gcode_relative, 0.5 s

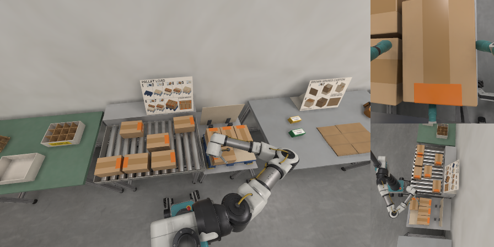R 397 -364 34, 17 -39 -90, -75 54 -38, 147, tips 0 -80 199, 70 42 199, -68 40 200. Base. Head -12 57. Camera 77 -24 1067, 53 -11 -84, -21 -98 0

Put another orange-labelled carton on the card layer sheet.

G91 G1 X0.1 Y1.0 Z18.4 A0.1 B0.0 C0.2 S154.1
M100 (thumb) 0.0 -4.5 0.0
M100 (index) 4.1 0.6 0.7
M100 (middle) -5.6 2.9 -0.9
